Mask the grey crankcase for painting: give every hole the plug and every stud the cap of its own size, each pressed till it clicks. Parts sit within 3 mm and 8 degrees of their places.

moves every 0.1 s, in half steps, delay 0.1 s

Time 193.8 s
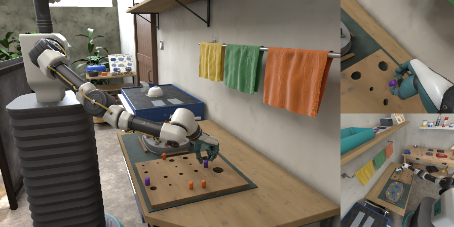C518 R528622473506600503587493548028t515525625i524568626m506568625r490540566l478539560e430563472

R497504503
R497500503t500506500i499494500m500495500
Rt500505500i499494500m500495500
R496496501t500505500i500494500m500495500
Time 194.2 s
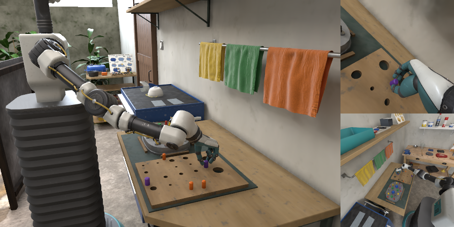C518 R528624473506600503587493548016t515531625i524562626m506563625r490540566l478539560e431562472

Rt500505500i500494500m500495500
Rt500503499i500498499m500499499
R496490501t500508497i499497498m500498498r500500499l500500499
R496478501500498500500t501512496i499496498m500496498r500500497l501500497
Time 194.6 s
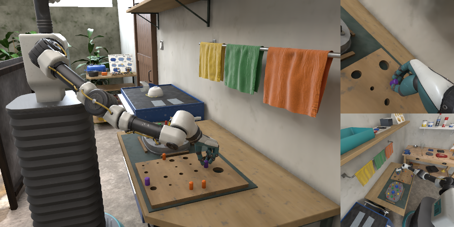C518 R528624473506600503587493549012t515533625i524558626m506560626r490540566l478539560e431562473

R492468517500496500500t501512496i499495498m500495498
R482468547500494500500i499494498m500494498r500500497l501501497
R472472576500492500500r500500497l501501497
R468470598500490500500
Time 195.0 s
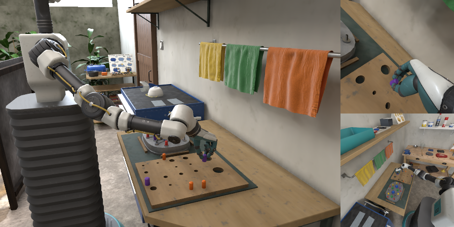C518 R526619479506600503586493551010t515535624i524558625m506561625r490540563l479539556e428565471

R466470608500490500500r500500497l500500498
R464470613500490500500r500500497l500500498
R464472610500490500500
R465472609501490501500r499501498l500501498
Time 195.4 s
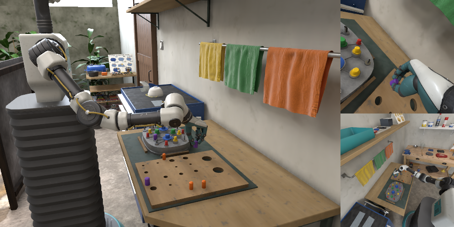C518 R520613501506600503582493557010t515535624i524558625m506560625r491540559l479540553e422573473

R465474612503488500500
R465474609501488499500
R465474609500490500500r500501499l500501499
R465474609500490500500
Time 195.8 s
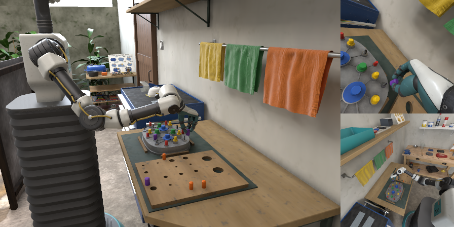C518 R513608523506600504577493563010t515535624i524558625m506560625r490541558l479541552e420579481

R465474612500490500500
R466476608501490501500r500501499
R469480596501490501500
R473486578500492500500
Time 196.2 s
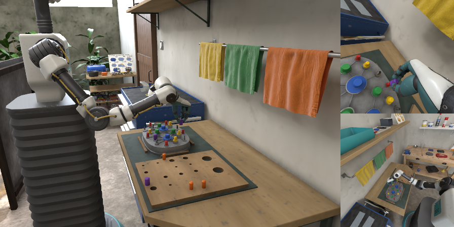C518 R506604546505600505572493569010t515535624i524558625m506560625r490542557l478542551e420584495

R479490558500494500500
R486494540500494500500
R492498523
R494502511
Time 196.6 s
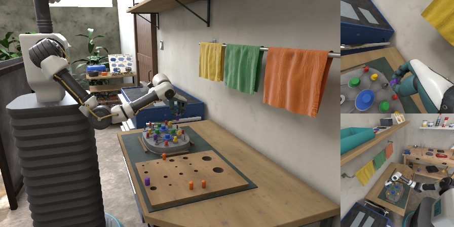C518 R502603557505600505569493572010t515535624i524558625m506560625r490542556l478542551e420586504

R497504503
hold
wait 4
R499498501
hold
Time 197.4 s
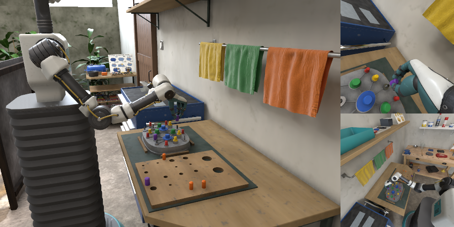C518 R502604557505600505569493572010t515535624i524558625m506560625r490542556l478542551e419586505

hold
Rt502510497m500493497r500501499
hold
R497498500
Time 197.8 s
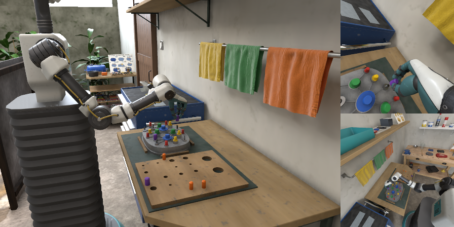C518 R502604557505600505569493572010t515535624i524558625m506560625r490542556l478542551e419586505

R497508500
R496520499
R496524501
R496520501
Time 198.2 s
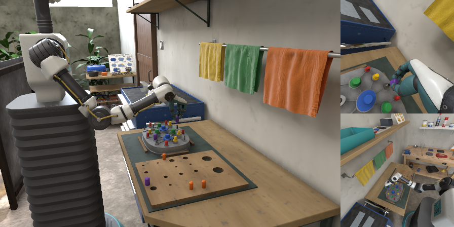C518 R502607557505600505569493572010t516534624i524558625m507560625r490543556l478542551e418587505

R496516501
R497514503
R497510503
R497508503
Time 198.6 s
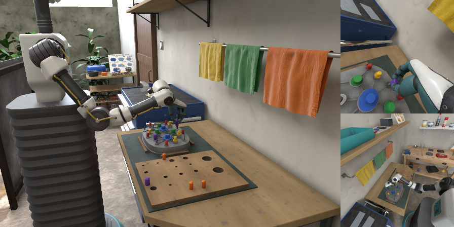C518 R502611557505600505569493572010t516534624i524558625m507560625r490543556l478542551e417588505

hold
hold
hold
R497506500
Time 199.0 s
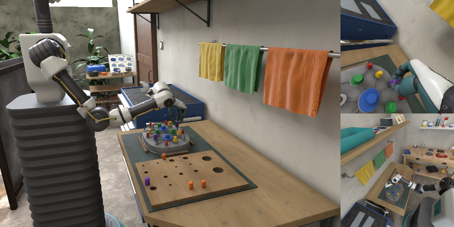C518 R502612557505600505569493572010t516534624i524558625m507560625r490543556l478542551e416588505

R497514500t500508498i499495499m499496499
R497512500t500503499i500498499m500499499
R497502503t500499500i500501500m500501500
Rt500497500i500504500m501503500
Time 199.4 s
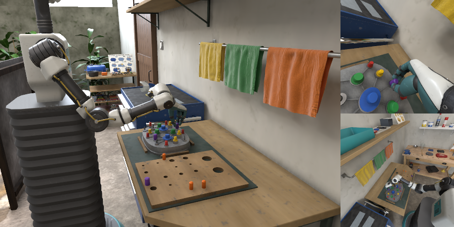C518 R502615557505600505569493572010t516534624i524558626m506560625r490543556l478542551e416589505

Rt500495500i500506500m500505500
Rt500492500i500510500m500508500r500498504l500499501
Rt499494500i499507500m500505500r500499504l500498505
Rt499497500i499504500r500498507l500499504
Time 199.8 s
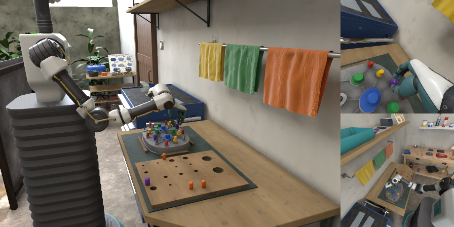C518 R502615557505600505569493572021t516529624i524564625m507565625r490542556l478541551e416589505

R499494501l500499503
R497484500500498500500i500499500r500500504l500500502
R497472497r500500502
R491460480500494500500r500500502l501500502
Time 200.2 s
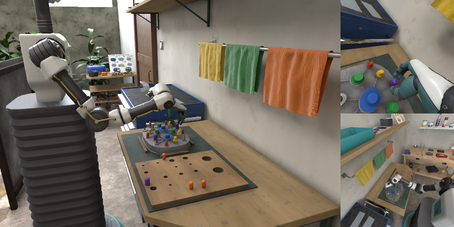C518 R502614557505600505569493572027t515526624i524568625m507568625r490541563l478540556e416589505

R486454458500492500500m499500500
R480460427500490500500r500500502l500500502
R473474405500488500500l500500502
R470484394500488500500
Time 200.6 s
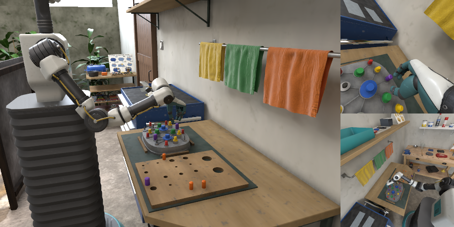C518 R500606549504600505565493576027t515526624i524568625m506568625r490541565l479540558e417587496

R469490395500488500500
R470494397500488500500
R470498397500488500500
R469502395499488501500
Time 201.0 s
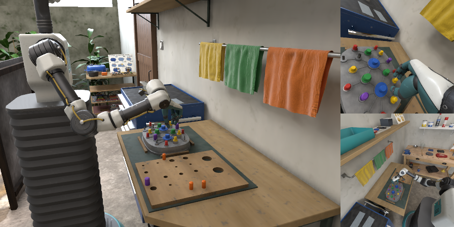C518 R493604523504600506557492582027t515526624i524568625m506568625r490541566l478540559e410581469

R469504395499488501500
R470504397500488500500
R471504395500488500500
R470506394500488500500
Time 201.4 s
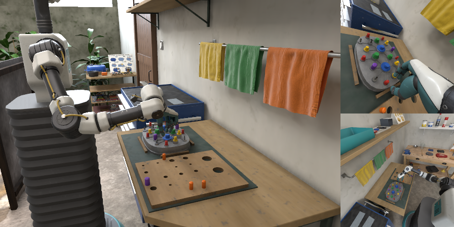C518 R488605504504600506551493586027t515526624i524568625m506568625r490541566l478540559e404573456

R470508397500488500500
R470510397499488501500
R471510395499488501500
R473512397500488500500
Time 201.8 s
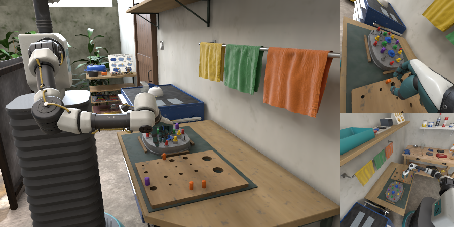C518 R482607481503600507543493590027t515526624i524568625m506568625r490541566l478540559e397562443

R473514397500488500500
R471514401499488501500
R471512410497488500500
R476512422499490499500
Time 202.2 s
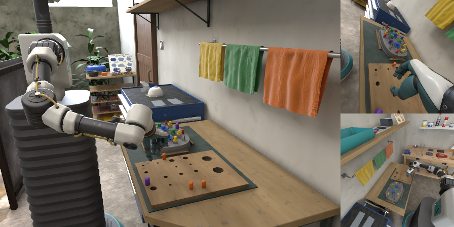C518 R477611459502600507535492593027t515526624i524568625m506568625r490541566l478540559e394554437

R481510439500492500500
R487508459499492501500
R491508475499494501500
R494506492
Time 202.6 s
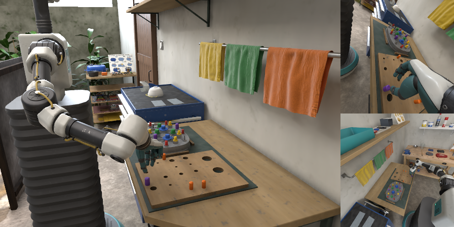C518 R473613445503600507529492595027t515526624i524567625m506568625r490541566l478540559e395554437

R497502500
R497500503
hold
hold
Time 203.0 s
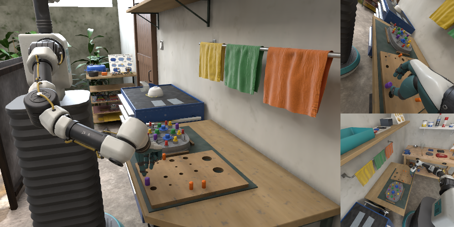C518 R472615444502600507528493596027t515526624i524567625m506568625r490541566l478540559e396555438

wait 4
R499496504
hold
hold
hold
R499510501
R499522501
R497528503
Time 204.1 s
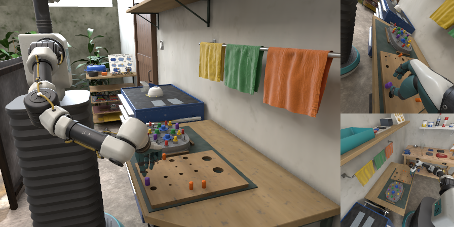C518 R472616444502600507528493596027t515526624i524567625m506568625r490541566l478540559e396555439

R499524504
R499522504
R499514501t500505500i500495500m500495500
R499508501
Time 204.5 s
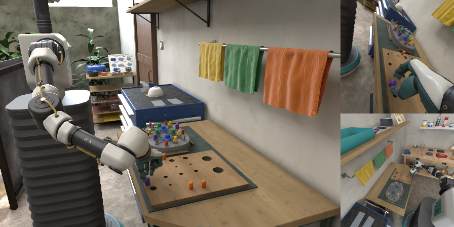C518 R472622444502600507528493596027t515526624i524567625m506568625r490541566l478540559e397559441

R497504503t500505500i500495500
Rt500504500i500495500m500495500
Rt500504500i500495500m500495500
Rt500504500i500495500
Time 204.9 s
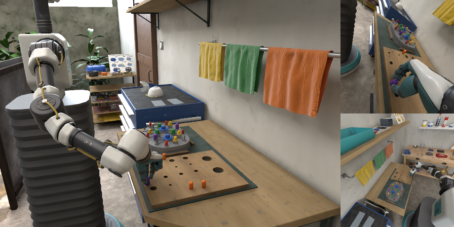C518 R472624444502600507528493596016t515531624i524562626m506563625r490541566l478540559e398560442

Rt499500500i500498500m500495500
R499494501t500504499i500498499m500499499
R499484501t501509497i499496498m500497498r500500498l501500498
R499472507t501512496i499496498r500500497
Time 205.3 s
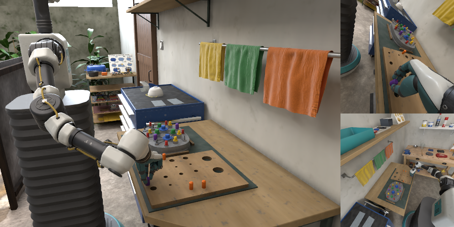C518 R472624444502600507528493596013t515531625i524559626m506559626r490541566l478540559e398560442

R499470535t501509497l501500497
R497474568i499495499m500496499r500500497
R496476598r500500497l500500498
R496476612t500509498l500500498
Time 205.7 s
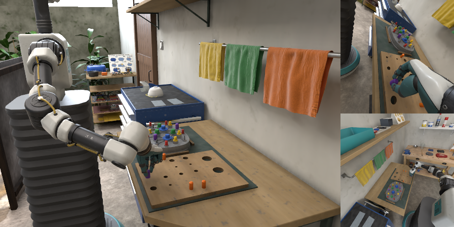C518 R472618453502600506528493596011t516534624i524559626m506559625r490541563l479540556e393557438

R498476619i499494498m500495498r500500497l500500498
R498476619t501511497l500501498
R499476617r500500497l500501498
R499476617l500501498
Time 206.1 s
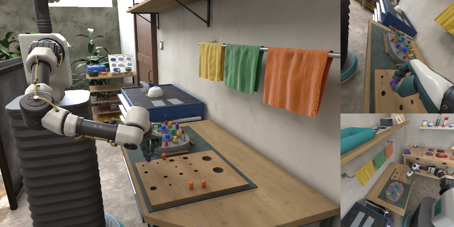C518 R472614474502600506528493596010t515533624i524558626m506559625r491540560l479540554e392558438

R499478617r499501498l500501498
R498478619
R498478619
R498478616r500501499
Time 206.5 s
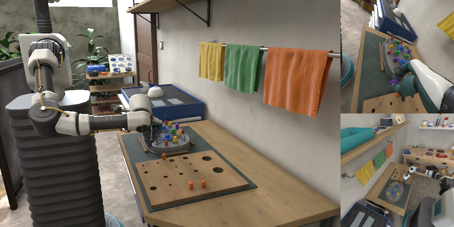C518 R471610498502600506528493596010t516534624i524558626m506559625r490541557l478541552e394568446

R498478619
R498480619
R499480617
R498480616r500501499
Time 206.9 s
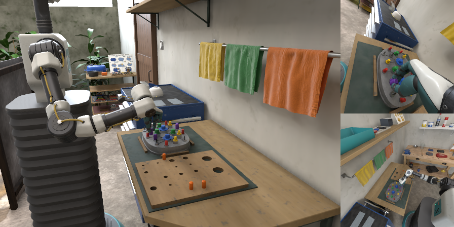C518 R471606522502600507528493596010t516534624i524558626m506559625r490542557l478541551e400581462

R498480616
R496482609
R496486595
R496490575
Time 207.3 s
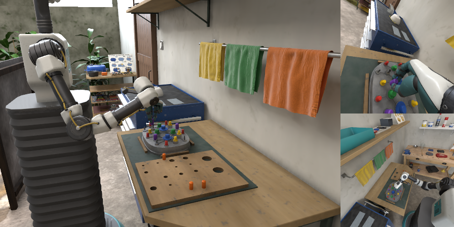C518 R471603546502600507528493596010t516534624i524558626m506559625r490543556l478541551e406591486

R497494554
R499498533
R499500516
R497502506
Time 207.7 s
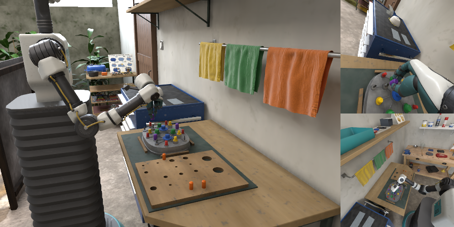C518 R470602558502600507528493596010t516534624i524558626m506559625r490543556l478541551e407594499

R497502503
hold
R499500501
hold
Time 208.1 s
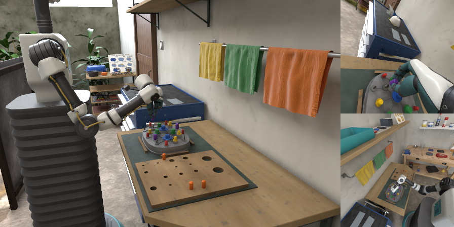C518 R470603559502600507528493596010t516534624i524558626m506559625r490543556l478541551e406594500

hold
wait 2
R497508500
R496520499
R497524500
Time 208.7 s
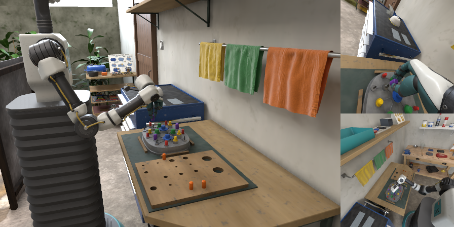C518 R470604559502600507528493596010t516534624i524558626m506559625r490543556l478541551e406594500

R497520500
R499516501
R499514501
R497510503
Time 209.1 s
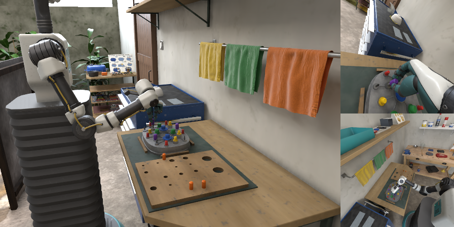C518 R470609558502600507528493596010t516534624i524558626m506559625r490543556l478541551e403595499

R497508503
R497504503
hold
hold
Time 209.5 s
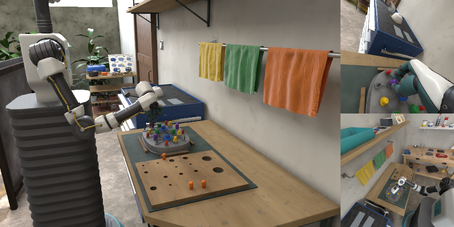C518 R470611558502600507528493596010t516534624i524558626m506559625r490543556l478541551e402596499

R499506501
R499514501t501508498i499495498m500496498
R499512501t500503499i500498499m500499499
Rt500499500i500501500m500501500
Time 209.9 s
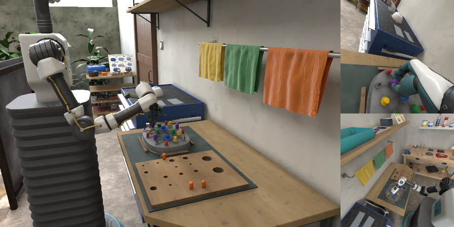C518 R470613558502600507528493596010t516534624i524558625m506559625r490543556l478541551e401596499

Rt500497500i500504500m500504500
Rt500495500i500505500m500505500
Rt500492500i500510500m500509500r500500503l500499502
Rt500495500i499507500m500506500r500499504l500498505
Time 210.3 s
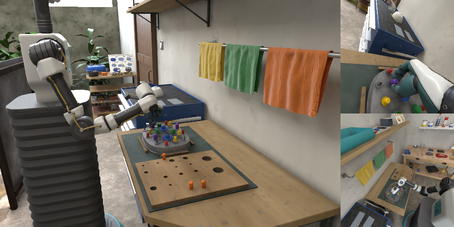C518 R470614558502600507528493596016t515531624i524562625m506562625r490543556l478541551e401596499

Ri499504500r500498507l500499504
R499494501t500502500i499498500m500498500r500499504
R499486501r500501503l500500502
R499474499i500498500r500500502
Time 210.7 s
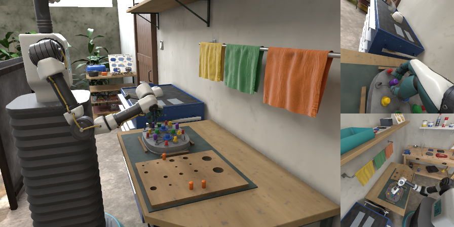C518 R470614558502600507528493596027t515526624i524568625m506568625r490541562l478540556e401596499

R503464480
R510460456l500500502
R517470426r500500502
R520486407r500500502
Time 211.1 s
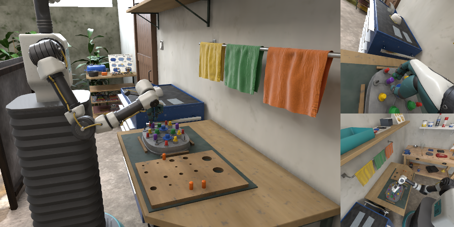C518 R471608554502600507528493596023t515528624i523566625m506566625r490541564l478540557e404594494

R522498395l501500501
R522504392r500499501l501499501
R522510395
R522512395
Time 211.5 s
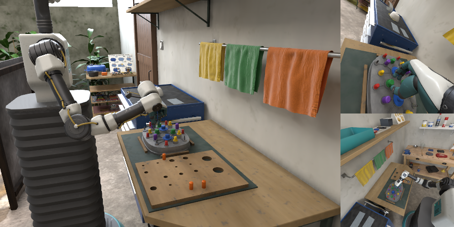C518 R477607530502600507528493596023t515528624i523566625m506566625r490540566l479539559e406584471

R524514397
R522516395
R522518401
R520516407
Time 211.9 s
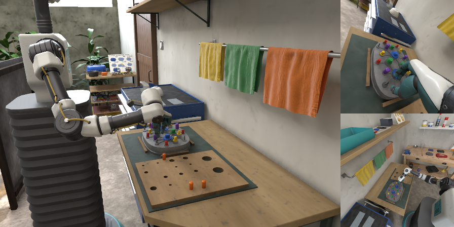C518 R482611508502600507528493596023t515528624i523566625m506566625r490540566l479539560e405576459

R517512424
R513510439
R508506458
R504502476
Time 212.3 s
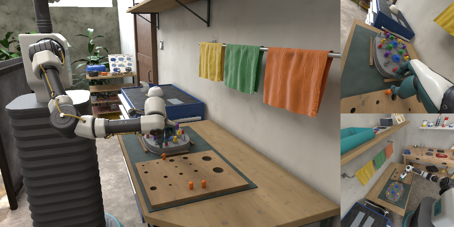C518 R485613493502600507528492596023t515528624i523566625m506566625r490540566l479539560e405573456

R501502490
R500504497
hold
hold
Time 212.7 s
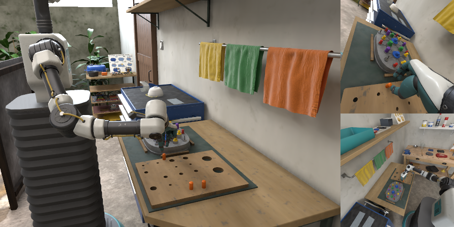C518 R486615490502600507528493596023t515528624i523566625m506566625r490540566l479539560e405572455

hold
R499510501
R499522501
R497528503
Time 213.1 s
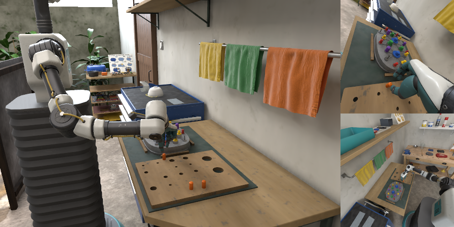C518 R486616490502600507528493596023t515528624i523566625m506566625r490540566l479539560e405573456

R497528503
R499522501
R499514501t500505500i500495500m500496500
R499508501
